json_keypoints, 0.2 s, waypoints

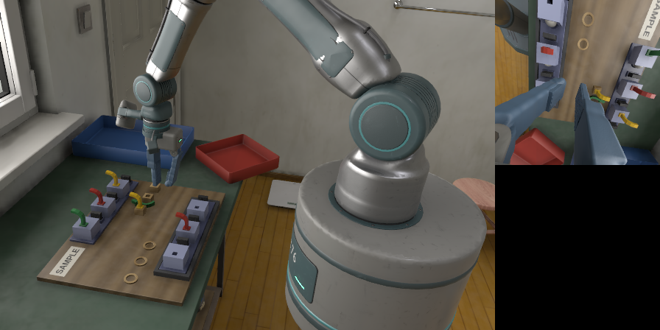R 421 -379 161, 0 1 -100, 89 -45 -1, 21. Base. Camera 436 630 777, -21 -85 -49, -98 20 7
{"arm": {"points": [421.7, -380.4, 280.9, 402.9, -370.1, 161.0, 439.9, -388.8, 160.8]}, "base": [0.0, 0.0, 0.000]}

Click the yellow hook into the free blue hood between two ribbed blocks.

{"arm": {"points": [435.0, -399.6, 268.4, 420.9, -383.9, 148.5, 448.2, -415.1, 148.3]}}
